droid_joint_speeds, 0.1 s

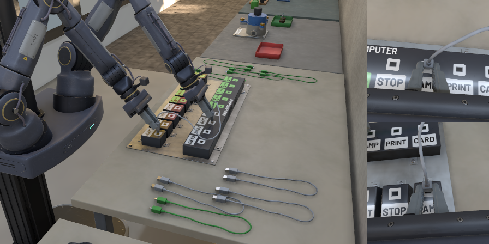R joints -74 58 -26 112 -73 24 125, 417 94 85, 64 -1 -77, -2 -100 0, 15. L joints -15 39 -24 106 -52 2 45, 580 230 87, 57 -1 -82, -1 -100 0, 15. Torso joints 525. Base. Camera 871 -948 754, -27 82 -50, 95 32 0

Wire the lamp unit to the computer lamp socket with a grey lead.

[0.01, 0.00, 0.02, -0.02, 0.02, 0.02, -0.02, 1.00, -0.08, 0.04, -0.10, 0.02, 0.02, -0.07, 0.03, 1.00, 0.000, 0.000, 0.000, 0.00]
